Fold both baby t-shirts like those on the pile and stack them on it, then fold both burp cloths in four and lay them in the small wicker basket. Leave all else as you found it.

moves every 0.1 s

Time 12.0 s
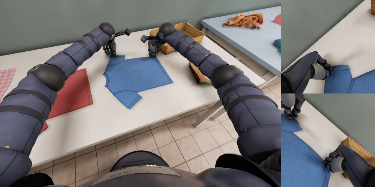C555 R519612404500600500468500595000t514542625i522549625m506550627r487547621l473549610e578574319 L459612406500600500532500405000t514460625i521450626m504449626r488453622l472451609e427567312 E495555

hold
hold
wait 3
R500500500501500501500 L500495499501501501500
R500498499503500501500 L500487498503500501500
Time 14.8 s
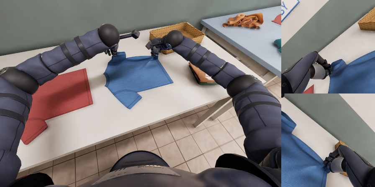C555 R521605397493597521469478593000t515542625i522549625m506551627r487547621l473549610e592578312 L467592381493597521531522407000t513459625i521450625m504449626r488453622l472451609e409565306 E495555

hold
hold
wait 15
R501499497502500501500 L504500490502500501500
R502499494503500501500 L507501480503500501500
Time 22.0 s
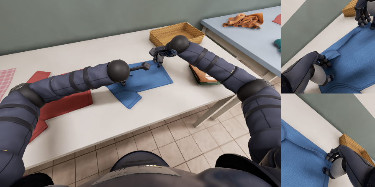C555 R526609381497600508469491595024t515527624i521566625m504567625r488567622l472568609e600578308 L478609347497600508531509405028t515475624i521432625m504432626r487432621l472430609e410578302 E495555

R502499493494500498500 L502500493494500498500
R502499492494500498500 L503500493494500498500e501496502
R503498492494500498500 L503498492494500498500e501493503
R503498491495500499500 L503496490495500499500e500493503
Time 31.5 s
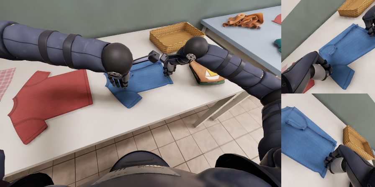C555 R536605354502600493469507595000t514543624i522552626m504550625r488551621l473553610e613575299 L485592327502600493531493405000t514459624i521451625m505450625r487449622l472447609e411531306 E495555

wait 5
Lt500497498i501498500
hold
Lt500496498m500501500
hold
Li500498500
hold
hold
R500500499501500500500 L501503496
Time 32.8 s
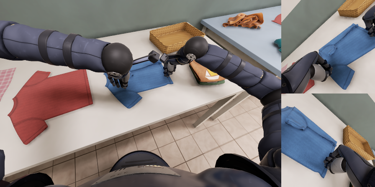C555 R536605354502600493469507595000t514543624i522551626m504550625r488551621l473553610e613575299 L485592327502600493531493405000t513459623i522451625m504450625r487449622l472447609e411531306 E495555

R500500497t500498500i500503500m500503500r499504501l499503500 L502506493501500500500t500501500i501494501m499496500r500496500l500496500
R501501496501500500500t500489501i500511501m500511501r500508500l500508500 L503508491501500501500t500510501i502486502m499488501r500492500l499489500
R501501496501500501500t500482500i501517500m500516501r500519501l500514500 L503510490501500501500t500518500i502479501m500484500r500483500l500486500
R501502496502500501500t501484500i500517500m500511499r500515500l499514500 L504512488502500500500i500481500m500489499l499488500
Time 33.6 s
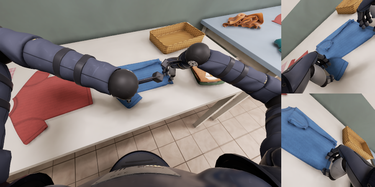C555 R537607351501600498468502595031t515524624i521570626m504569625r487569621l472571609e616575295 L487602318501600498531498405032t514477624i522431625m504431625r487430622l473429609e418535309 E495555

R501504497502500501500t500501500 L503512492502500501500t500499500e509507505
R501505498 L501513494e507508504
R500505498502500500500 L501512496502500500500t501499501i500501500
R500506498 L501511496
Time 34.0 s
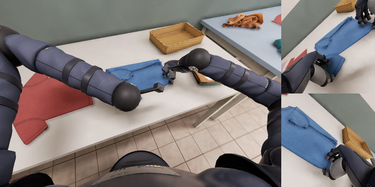C555 R537609350500600501468499595030t515524624i521569625m504570625r487570622l472571609e617576293 L488608315500600501531501405031t514476624i521430626m504431626r487430622l473429609e422539311 E495555

R500506499501500501500 L501509497501500501500t501499500
R500506499501500501500 L501507499501500501500
R500505499 L500507499501500500500
R500504500501500500500 L500505499501500500500
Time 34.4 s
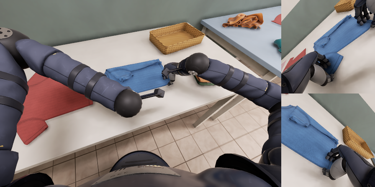C555 R537612350499600502468498595030t515525624i521569625m504570625r487570622l472571609e618577292 L488612314499600502531503405030t515475624i521431626m504431626r487430622l473429609e423541312 E495555

R500504500 L500503499
hold
hold
Rt500504500i500495500m500496500r500495500l500495500 L499502501500500500500t500496500i500506500m500505500r500505500l500505500
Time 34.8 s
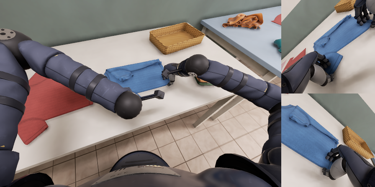C555 R537612350499600503468497595030t515525624i521569625m504570625r487570622l472571609e618578292 L489612314499600503531503405030t515475624i521431626m504431625r487430622l473429609e424542312 E495555

R500501501
R500502502i500495500m500496500r500495500l500495500 L499502502t500495500i500507500m500505500r500506500l500505500
R499502502500500500500t500503500i500494500m500496500r500495500l501495500 Lt500495500i500507500m500505500r500506500l500505500
R499502502t500503500m500496500r500495500l501495500 L499502502t500496500i500507500m500505500r500506500l500506500
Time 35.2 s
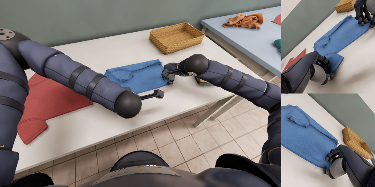C555 R537612351499600504468496595019t515529624i521562626m504564625r487563622l472564609e618578292 L488612315499600504531504405017t515470624i521438626m504438625r487438622l473436610e424542312 E495555

R500502502t500503501i500494500m500496501r500495500l500496500 Lt500496500i500508499m500505500r500506500l500506500
R500502502t500504500i500494499m500496500r500495500l500496500 L499503501t500496500i500508499m500505500r500506500l500506500
Rt500505500i500494500m500495500r500495500l500496500 L499503502t500495500i500507499m500505500r500506500l500506500
R499502502t500506500i500494500m500495500r500495500l500496500 Lt499495500i500506500m500505500r500506500l500506500
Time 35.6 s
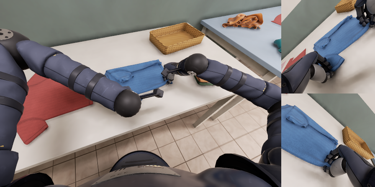C555 R537612352499600503468496595010t515533625i521556626m504559625r487556622l472559609e617578293 L488612316499600504531504405006t516466625i522446626m504444625r487446622l472444610e423542312 E495555

Rt500506500i500495500m500495500r500495500l500496500 L499503501t499495500i500506500m500505500r500506500l500506500
Rt500506500i500493499m500495500r500495500l500496500 L500503501t500494500i500506499m500505500r500506500l500506500
R500503500t500507500i500493499m500495500r500494500l500496500 Lt500493499i499505498m500505500
Rt500507499m500495500r500494500l500496500 Lt500492499m500506500
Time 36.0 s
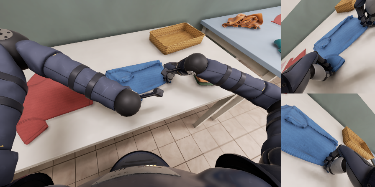C555 R536612352499600504468496595000t515537626i522551626m504553626r487550622l472554609e617578293 L488612316499600503531504405000t515464626i522449626m504450626r487452622l472450610e423542312 E495555

Rt500509499m500494500l500495500 Lt500492499i499503499m500502500
R500503501t500504498i499498499m500494499 Lt502483494i499509497m501503498
Rt500511497i499494498m500498499 Lt503470487i498516493m501506496
Rt502525491i498487495m500495497 L499503501t505462480i497521490m501510494
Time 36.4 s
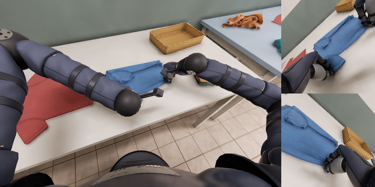C555 R536612352499600503468496595000t515537626i521549625m504550626r487547622l472550609e617578293 L488612316499600503531503405000t515461625i524450626m504452625r487452622l472450610e423542312 E495555

Rt504537483i498482491m501492495 Lm501509495
Rt505539480i497480490 Lt505465482
Rt506531483i498482491m501493496
hold
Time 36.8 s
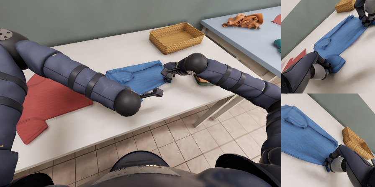C555 R536612352499600503468496595000t513548623i521546624m505550625r487547622l472549609e617578293 L488612316499600503531504405000t514455623i523449626m505454624r487452622l472450610e422542312 E495555

Rm500491495
hold
R500500501499500500500 L499496501499500500500
R500498501497500499500 L499488503497500499500
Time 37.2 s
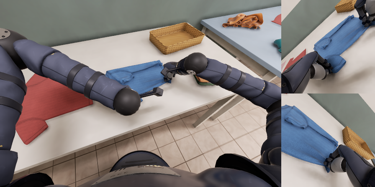C555 R536612352499600502468498595000t512548622i521546624m503550625r487547622l472549609e617578293 L488611316499600502531502405000t514455623i523449626m505454624r487452622l472450610e422541312 E495555

R500496502496500499500 L499483505496500499500m500507496
R499494502497500499500 L498482507497500499500e491485494
R498493503497500499500 L497482509497500499500
R498494504496500499500 L496483510496500499500
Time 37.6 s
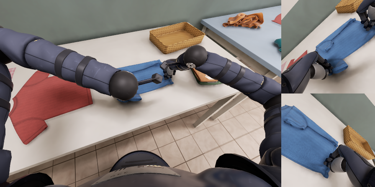C555 R536609353501600497468503595000t512548622i521546624m503550625r487547622l472549609e615577296 L487602320501600497531497405000t514455623i523449626m505454624r487452622l472450610e417535309 E495555

R499496503 L497488507
L499496503
hold
Rt503497502i500503501m501500500r500504500l500503500
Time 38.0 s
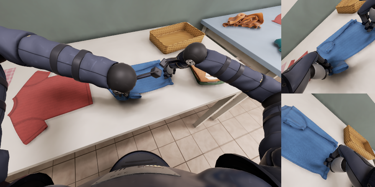C555 R536608354501600495468505595000t512548622i521546624m503550625r487547622l472550609e614576297 L486600321501600495531495405000t514455623i523449626m505454624r487452622l472450610e415534308 E495555

R500500500t503496501i501504501 L500500500
Rt502497500
Rt502501499i500499500m500499500
Rt501500500i500499500
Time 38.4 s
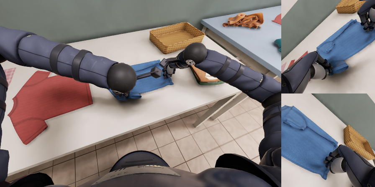C555 R536608354501600495468505595000t513546623i522550625m504551626r487551622l472552609e614576297 L486600321501600495531495405000t514455623i523449626m505454624r487452622l472450610e415534308 E495555

Rt501500500m499500500
Rt501499500i501500500
Rt501497500i501502501m500501500
Rm500501500
Rt500499499i500502500
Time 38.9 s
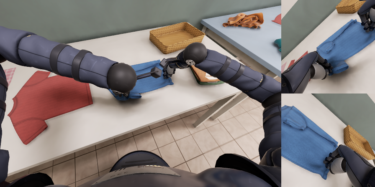C555 R536608354501600495468505595000t513544623i523551626m503551626r487551622l472552609e614576297 L486600321501600495531495405000t514455623i523449626m505454624r487452622l472450610e415534308 E495555

Rt500501500i500499500m500499500
Rt500502500m500499500
hold
hold
hold
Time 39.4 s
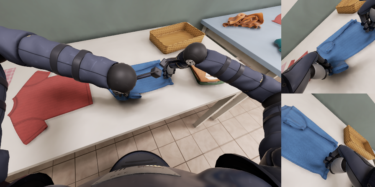C555 R536608354501600495468505595000t513545623i523551626m503552626r487551622l472552609e614576297 L486600321501600495531495405000t514455623i523449626m505454624r487452622l472450610e415534308 E495555

Ri499498499
Rm501499499
hold
hold
Rm500498499
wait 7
Rt501502499
hold
hold
hold
Rt501502500
Rt501501500r500501500l500501500
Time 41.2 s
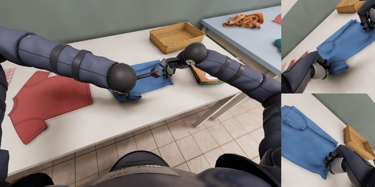C555 R536608354501600495468505595000t513545623i523551626m503551626r487551622l472552609e614576297 L486600321501600495531495405000t514455623i523449626m505454624r487452622l472450610e415534308 E495555

R500500499t501495501i500504501m500504500r500506500l499506501 L499496502
R500499497501500500500t500483502i500515502m500510501r500514501l499515501 L498492505499500499500
R501499496t500476501i501521501m500519501r500518500l500520500 L497489508
R501499495501500500500t500479500i500519499m501519500r500518500l501515500 L496487510498500499500
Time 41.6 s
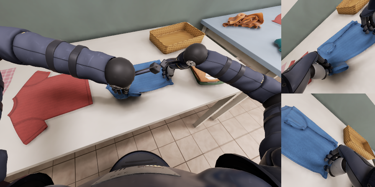C555 R536608353501600496468504595017t513530624i523564627m503562627r487563622l471566610e615576296 L486597323502600494531494405000t514455623i523449626m505454624r487452622l472450610e413532307 E495555

R501499494502500500500i499512499m501512499l501509499 L496485512
R501499494502500501500t501495500i498505499m501506499l501505500 L495485514498500500500
R500499493502500501500 L495486516497500499500
R501498493t501500501 L495487517497500499500
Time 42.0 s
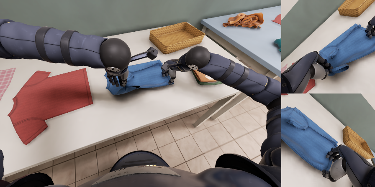C555 R536608350500600499468501595041t514518624i522575626m504574626r487575622l472577610e616576294 L484591329503600491531490405000t514455623i523449626m505454624r487452622l472450610e410530305 E495555

R501498493502500500500i499499500 L494488518497500499500
R501499494502500501500t501501500 L493488518497500499500
R500499494502500501500 L494491517498500499500e496495497
R501499495 L495493516498500499500
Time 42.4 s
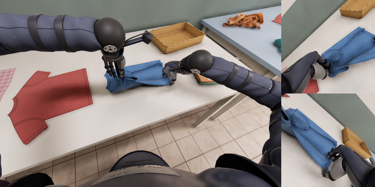C555 R537607347499600502468498595040t515519624i521574626m504575625r487575622l472577610e618576292 L481586337505599486531485406000t514455623i523449626m505454624r487452622l472450610e407529303 E495555

R501499495 L496495512498500499500
R500500497501500500500 L496497509
L498498506499500500500
R500500499
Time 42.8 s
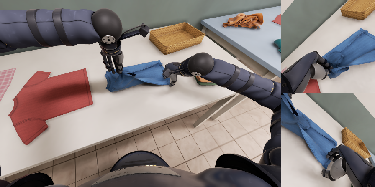C555 R537608346499600504469496595040t515519624i521574626m504575625r487575622l472577610e619576291 L480585341505598484531483406000t514455623i523449626m505454624r487452622l472450610e407529303 E495555

hold
hold
hold
hold
R497498499501500501500t500496500i500504500m500504500r500504499l500504500
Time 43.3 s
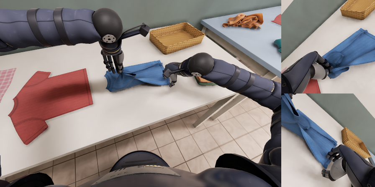C555 R537607346499600504469496595040t515519624i521574626m504575625r487575622l472577610e619576291 L480585341505598483531483406000t514455623i523449626m505454624r487452622l472450610e407529303 E495555

R493497498502500501500t500488500i500512500m500512500r500512499l500512500
R491496497503500501500r500511500
R489496497503500501500
R487497497503500501500
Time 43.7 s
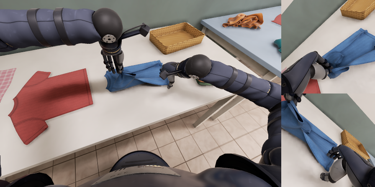C555 R532606345497600508469492595063t515508624i521586626m504586625r487586622l472589609e617577293 L480585341505598483531483406000t514455623i523449626m505454624r487452622l472450610e407530303 E495555

R485498497504500501500
R484499498504500501500
R483499499504500502500l500501500
R482501499504500502500
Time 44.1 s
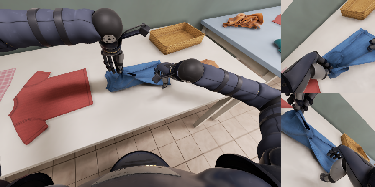C555 R525605344495599514469485594064t515507624i521586626m504587625r487586622l472589609e613580296 L480585341505598483531483406000t514455623i523449626m505454624r487452622l472450610e407529303 E495555

R481504499504500501500
R481508501503500501500l500499500
R481509503503500501500l500499500
R485508505
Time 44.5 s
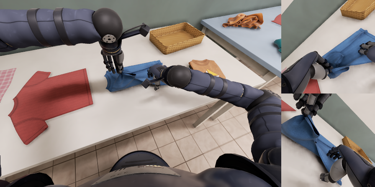C555 R517609345494598519469480593064t515507624i521586626m504587625r487586622l472588609e606584300 L480585341505598483531483406000t514455623i523449626m505454624r487452622l472450610e407529303 E495555

R490505508
R493503509501500500500
R495502510
R497501510
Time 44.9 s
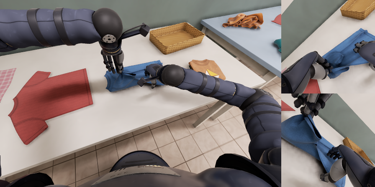C555 R514610350494598520469479593064t515507624i521586626m504587625r487586622l472588609e602586302 L480585341505598483531483406000t514455623i523449626m505454624r487452622l472450610e407529303 E495555

R498500509
R499499508
R501500506
R501500503
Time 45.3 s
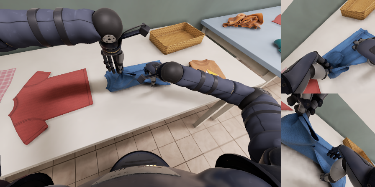C555 R514610353494598520469479593064t515507624i521586626m504587625r487586622l472588609e602585303 L480585341505598483531483406000t514455623i523449626m505454624r487452622l472450610e407529303 E495555

hold
hold
R502500501
R505500502
R508500503
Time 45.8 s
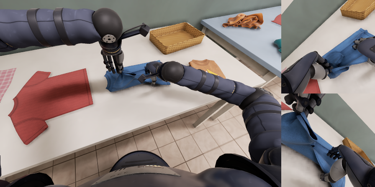C555 R515610353494598520469479593064t515507624i521586626m504587625r487586622l472588609e603585302 L480585341505598483531483406000t514454623i523449626m505454624r487452622l472450610e407529303 E495555

R510500503
R511500504
R512500504
R513500504
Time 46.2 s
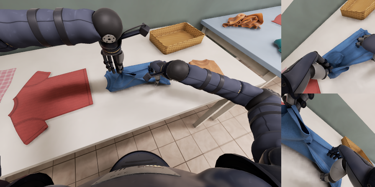C555 R519610355494598520469479593064t515507624i521586626m504587625r487586622l472588609e607583300 L480585341505598483531483406000t514454623i523449626m505454624r487452622l472450610e407530303 E495555

R513500504
R513500504e509498493
R513499504e509499492
R512499503
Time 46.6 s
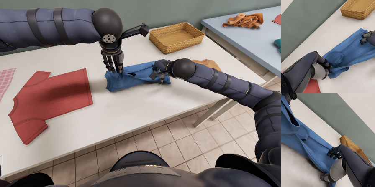C555 R525610357494598520469479593064t515507624i521586626m504587625r487586622l472588609e611582297 L480585341505598483531483406000t514454623i523449626m505454624r487452622l472450610e407529303 E495555

R510500502
R508500502
R506500502
R503500501
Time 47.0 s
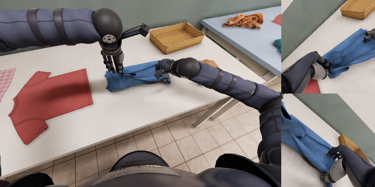C555 R529610358494598520469479593064t515507624i521586626m504587625r487586622l472588609e614581295 L480585341505598483531483406000t514454623i523449626m505454624r487452622l472450610e407530303 E495555

hold
R500500499
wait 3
R500500499t500506500i500497500m500495500r500495500l500495500
R501500498499500500500
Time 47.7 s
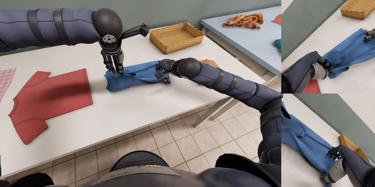C555 R529610358494598520469479593062t515508624i521585626m504586626r487585622l472587609e614581294 L480585341505598483531483406000t514454623i523449626m505454624r487452622l472450610e407530303 E495555

Ri500497500m500495500r500495500l500495500
R501500498t500504500i500496500m500495500r500495500l500495500
R501501498499500500500t500504500i500496500m500495500r500495500l500495500
R501501498t500504500i500496500m500495500r500495500l500495500
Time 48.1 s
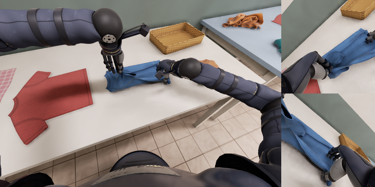C555 R530610357494598518469481593050t515515624i521580626m504579626r487578622l472579609e614581294 L480585341505598483531483406000t514454623i523449626m505454624r487452622l472450610e407530303 E495555

R501500498t500504500i500495500m500495500r500495500l500495500
R501500498t500504500i500495500m500495500r500494500l500495500
R501501498499500499500t500504500i500494500m500495500r500494500l500495500
R501501498t500504500i500494500m500495500r500494500l500495500
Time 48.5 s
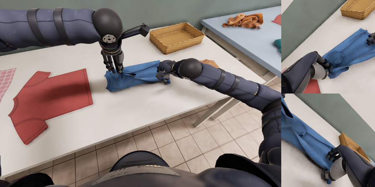C555 R530611356494598518469482593039t515519624i521574626m504572626r487571622l472573609e615581294 L480585341505598483531483406000t514454623i523449626m505454624r487452622l472450610e407530303 E495555

R501500498499500500500t500504500i500494500m500495500r500494500l500495500
R501500498t500504500i500493500m500495500r500494500l500495500
R501500498t500504500i500493500m500495500r500494500l501495500
R501501498499500500500t500504500i500493500m500494500r500494500l501494500
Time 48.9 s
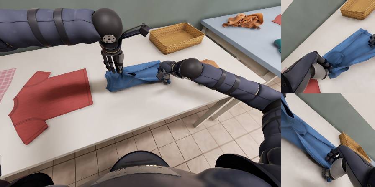C555 R531611355494598517469482593027t515524624i521566626m504566626r487564622l472567609e615580293 L480585341505598483531483406000t514454623i523449626m505454624r487452622l472450610e407530303 E495555

R501501498t500504500i500493500m500494500r500494500l500495500
R500500498499500499500t500505500i500493500m500494500r500494500l500495500
R500500497t500505500i500493500m500494500r500494500l500495500
R500500497t500505500i500493499m500494499r500494500l500495500
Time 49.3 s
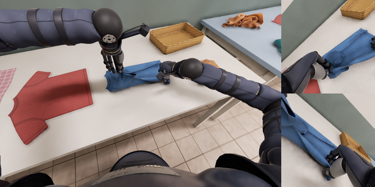C555 R531611354495599515469484594014t516529624i521557626m504559626r487556622l472560609e615580293 L480585341505598483531483406000t514454623i523449626m505454624r487452622l472450610e407530303 E495555

R501501498499500500500t499505500i500493499m500494499r500494499l500495500
R501501498t499505500i500493499m500495500r500494499l500495500
R501500498t500505500m500496500r500494500l500494500
R501500498t500506500i500495499m500495500l500494500
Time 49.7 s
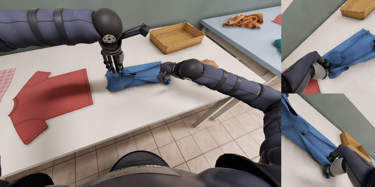C555 R531611353495599514469485594004t515533625i521551626m504553626r487549622l472554609e616580293 L480585341505598483531483406000t514454623i523449626m505454624r487452622l472450610e407530303 E495555

R501500498499500500500t500507500m500494500
R501500498t500506499i500498499m500496499l501497500
Rt501518494i499490496m500495497
Rt503531488i498483493m500491495
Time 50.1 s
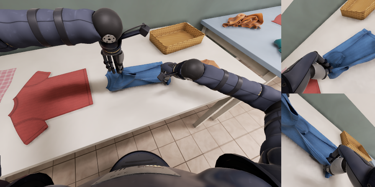C555 R532611352495599514469486594002t515534626i521550625m504551626r487547622l473549610e616580293 L480585341505598483531483406000t514454623i523449626m505454624r487452622l472450610e407530303 E495555

Rt504540481i497479490m501488494
hold
hold
hold
